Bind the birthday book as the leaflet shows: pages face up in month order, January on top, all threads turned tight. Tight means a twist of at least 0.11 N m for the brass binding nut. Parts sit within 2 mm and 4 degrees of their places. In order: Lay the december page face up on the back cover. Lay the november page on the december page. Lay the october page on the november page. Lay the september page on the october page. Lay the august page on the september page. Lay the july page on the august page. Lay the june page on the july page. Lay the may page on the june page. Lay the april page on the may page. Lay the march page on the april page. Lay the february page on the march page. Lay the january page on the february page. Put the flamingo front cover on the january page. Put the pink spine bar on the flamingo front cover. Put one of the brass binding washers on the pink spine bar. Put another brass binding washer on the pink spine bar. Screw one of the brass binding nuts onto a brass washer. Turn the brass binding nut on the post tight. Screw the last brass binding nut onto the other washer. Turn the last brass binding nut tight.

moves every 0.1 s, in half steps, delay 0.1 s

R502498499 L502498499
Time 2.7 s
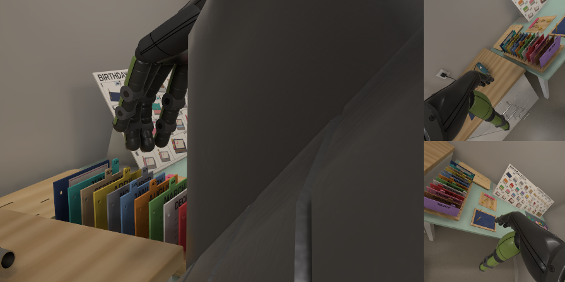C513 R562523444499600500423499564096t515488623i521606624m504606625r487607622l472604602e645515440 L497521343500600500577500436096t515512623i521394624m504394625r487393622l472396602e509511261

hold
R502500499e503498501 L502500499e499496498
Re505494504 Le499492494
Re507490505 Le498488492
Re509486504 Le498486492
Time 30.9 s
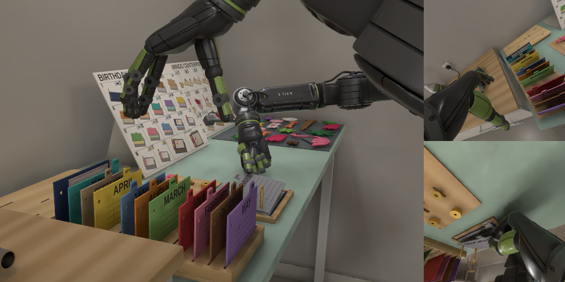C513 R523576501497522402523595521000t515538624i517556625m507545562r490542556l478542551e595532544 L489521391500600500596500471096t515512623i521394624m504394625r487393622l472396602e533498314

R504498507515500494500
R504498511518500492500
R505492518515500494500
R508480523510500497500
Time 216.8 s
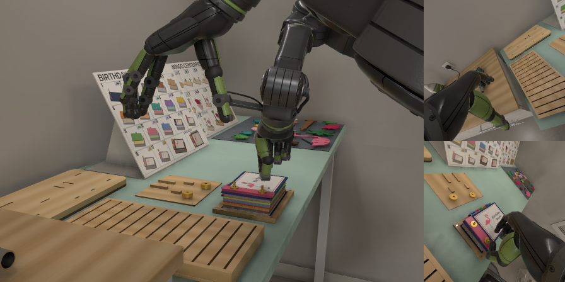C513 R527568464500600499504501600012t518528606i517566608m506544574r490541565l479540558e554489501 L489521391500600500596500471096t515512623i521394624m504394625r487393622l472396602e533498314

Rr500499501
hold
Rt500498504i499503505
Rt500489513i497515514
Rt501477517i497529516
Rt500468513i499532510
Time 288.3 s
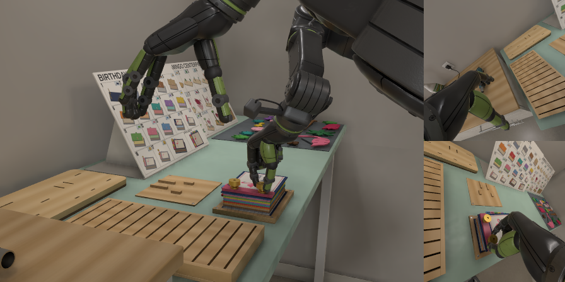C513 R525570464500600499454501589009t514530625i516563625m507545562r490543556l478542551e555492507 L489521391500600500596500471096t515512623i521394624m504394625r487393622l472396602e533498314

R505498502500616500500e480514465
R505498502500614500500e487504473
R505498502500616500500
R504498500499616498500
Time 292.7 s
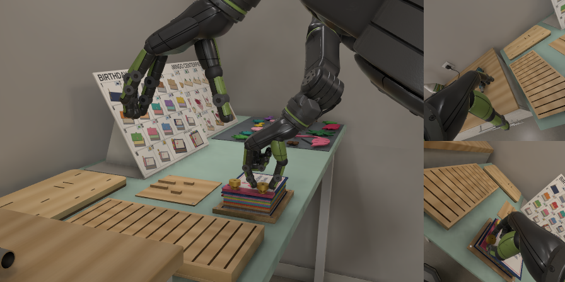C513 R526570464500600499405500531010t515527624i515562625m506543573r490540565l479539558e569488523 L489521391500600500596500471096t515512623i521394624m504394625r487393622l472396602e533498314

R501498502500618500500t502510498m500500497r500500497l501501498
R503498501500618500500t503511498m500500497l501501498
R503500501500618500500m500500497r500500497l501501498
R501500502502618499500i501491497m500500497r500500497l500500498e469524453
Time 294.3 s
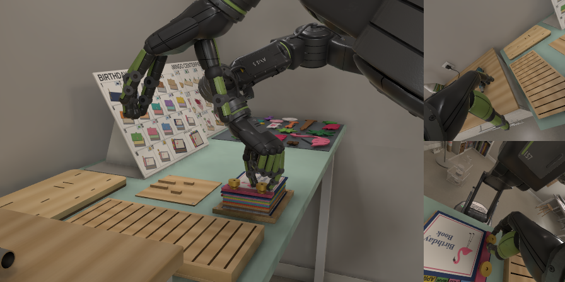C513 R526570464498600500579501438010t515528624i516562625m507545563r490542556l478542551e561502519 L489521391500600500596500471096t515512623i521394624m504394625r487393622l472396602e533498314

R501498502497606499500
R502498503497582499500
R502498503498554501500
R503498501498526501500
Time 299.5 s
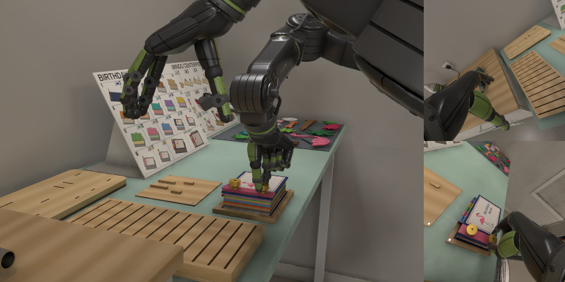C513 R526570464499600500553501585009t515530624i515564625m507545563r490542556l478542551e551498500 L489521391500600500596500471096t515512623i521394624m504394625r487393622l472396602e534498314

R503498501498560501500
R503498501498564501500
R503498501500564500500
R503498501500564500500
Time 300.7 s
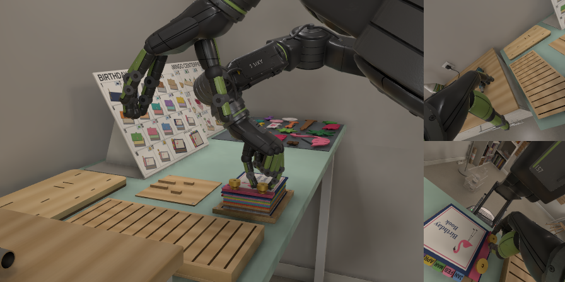C513 R526570464499600500593501463008t512531623i516563625m507545563r490543556l478542551e557503514 L489521391500600500596500471096t515512623i521394624m504394625r487393622l472396602e534498314

hold
hold
hold
hold
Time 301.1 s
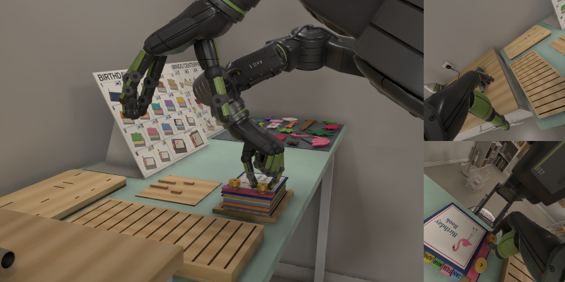C513 R526570464499600500596501472008t515531624i516563625m507545563r490543556l478542551e556504513 L489521390500600500596500471096t515512623i521394624m504394625r487393622l472396602e534498314

R501498502500514500500t505520494i503482494
R501498502500526500500t505521493i503481493
R501498502498530501500
R503498501498530501500i502480493
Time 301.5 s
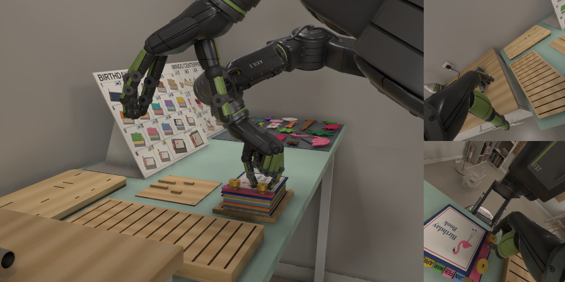C513 R526570464499600500593501463008t513531624i516563625m507545563r490543556l478542551e557504514 L489521391500600500596500471096t515512623i521394624m504394625r487393622l472396602e534498314

R503498501500532500500
R502498499500530500500t510521493
R502498499500522500500
R502498499498514501500
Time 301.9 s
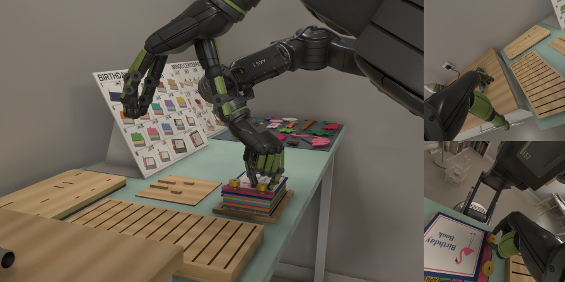C513 R526570464499600500582500443008t511531623i515563625m507545563r490543556l478542551e560504518 L489521391500600500596500471096t515512623i521394624m504394625r487393622l472396602e534498314

R503498501500496500500
hold
hold
hold
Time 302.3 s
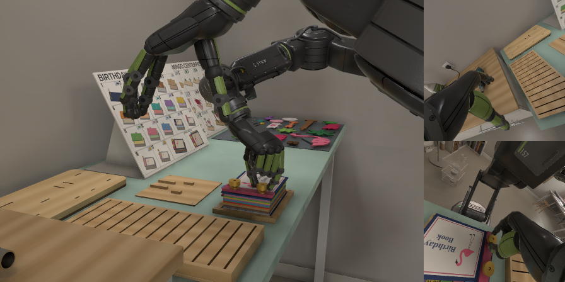C513 R526570464499600500582500442008t512531624i515563625m507545563r490543556l478542551e560504519 L489521391500600500596500471096t515512623i521394624m504394625r487393622l472396602e534498314

hold
R501498502498510501500
R503498501498518501500
R503498501498520501500t510522492i503481493
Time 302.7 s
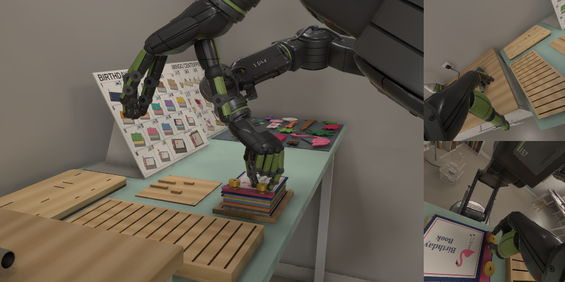C513 R526570464499600499579500439008t512531624i515563625m507545563r490543556l478542551e560504519 L489521391500600500596500471096t515512623i521394624m504394625r487393622l472396602e534498314

R500498500500520500500
R503498501500500500500t512522492
R503498501
hold
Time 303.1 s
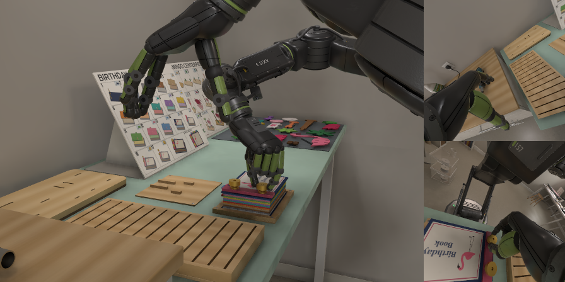C513 R526570464499600499576500435008t512531624i515563625m507545563r490543556l478542551e562504521 L489521391500600500596500471096t515512623i521394624m504394625r487393622l472396602e534498314

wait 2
Rt511520493i502484494
Rt506509498i501492498
Rt500499500i500501500
Rt500498500i500503500
Rt501498500i500503500
hold
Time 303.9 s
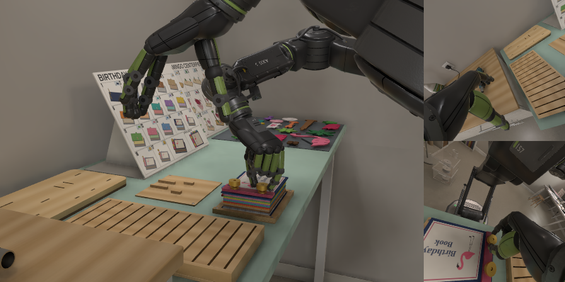C513 R526570464499600499576500435011t511528624i515565625m507545563r490543556l478542551e561504521 L489521391500600500596500471096t515512623i521394624m504394625r487393622l472396602e534498314

Rt501499500
R503488501i500499500
R503472501500498500500
R507456505500490500500t500499500m500500501r500500501
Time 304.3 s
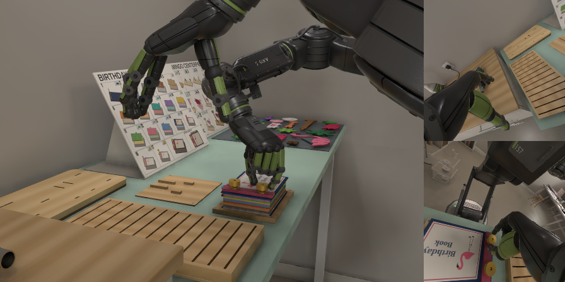C513 R526568464499600499576500435013t512527624i515566625m507545563r490543556l478542551e562504521 L489521391500600500596500471096t515512623i521394624m504394625r487393622l472396602e534498314

R516446512500478500500t501497500i499503500m500499505r500498503l500500503
R526448518500462500500t502485500i500516500m500499506r500498506l500499504
R533458523500448500500t502474501i500527501m499500506r500500504l501498506
R538462527500438500500t502466499i501530500m499500506r500500503
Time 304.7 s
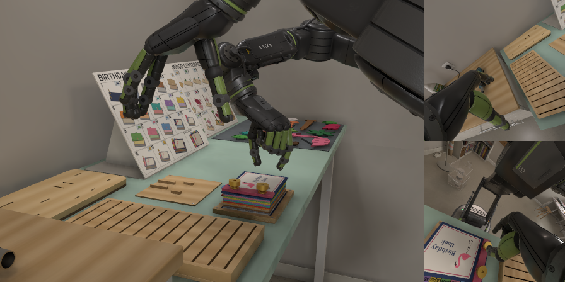C513 R530558467499600499588500453026t514518624i515575625m507543568r490541560l478541554e563499521 L489521391500600500596500471096t515512623i521394624m504394625r487393622l472396602e534498314

R539462529500436500500i500521499m500500505r500500502l500500502
R540462530503434501500t501486498i500514498l500500502e509466495
R540462530503432501500m500500502r500500502e515442489
R542462529502434499500r500500502e522426485
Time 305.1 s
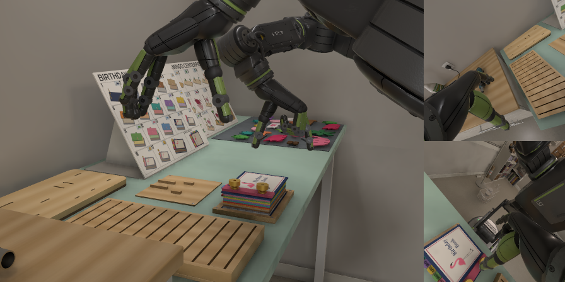C513 R538550473498600499600502500070t515488623i515604624m507543573r490541563l478540558e564494520 L489521391500600500596500471096t515512623i521394624m504394625r487393622l472396602e534498314

R542460529502434499500r500500502e531420485
R542462529502436499500e539420483
R539464529502438499500r500499501l500499501e543430487
R534468524502444499500r500499501e541442491
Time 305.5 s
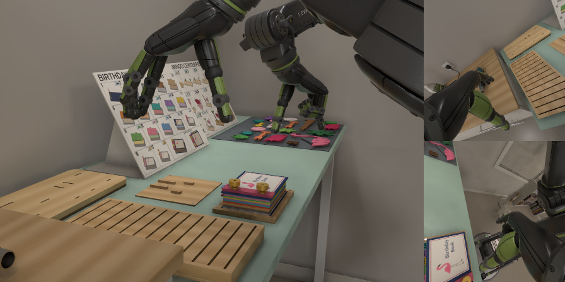C513 R547543479498600500588502547072t515488623i515605624m506543574r490541565l478540559e571477518 L489521391500600500596500471096t515512623i521394624m504394625r487393622l472396602e534498314

R531472522500454500500e539456496
R523480517499466498500e531474503
R517484513501474497500e523482501
R511490508502484499500e514486497
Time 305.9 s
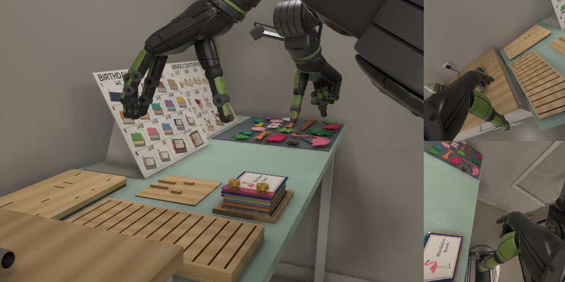C513 R553538483499600499568501573072t515488623i515605624m506543574r490540566l478539560e580467517 L489521391500600500596500471096t515512623i521394624m504394625r487393622l472396602e533498314

Re506492499
hold
hold
hold
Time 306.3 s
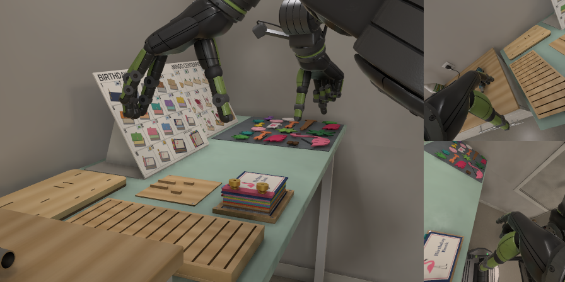C513 R553537483499600500565501576072t515488623i515605624m506543574r490540566l478539560e582465517 L489521391500600500596500471096t515512623i521394624m504394625r487393622l472396602e533498314

hold
hold
hold
hold
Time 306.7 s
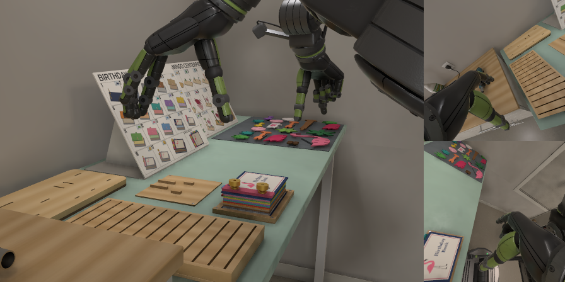C513 R553537483499600500565501576072t515488623i515605624m506543574r490540566l478539560e582465517 L489521391500600500596500471096t515512623i521394624m504394625r487393622l472396602e533498314

hold
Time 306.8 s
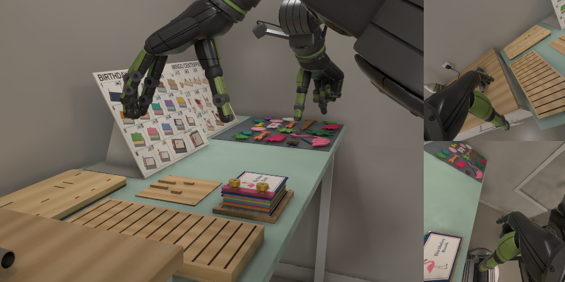C513 R553537483499600500565501576072t515488623i515605624m506543574r490540566l478539560e582465517 L489521391500600500596500471096t515512623i521394624m504394625r487393622l472396602e533498314

hold
hold
hold
hold
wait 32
done
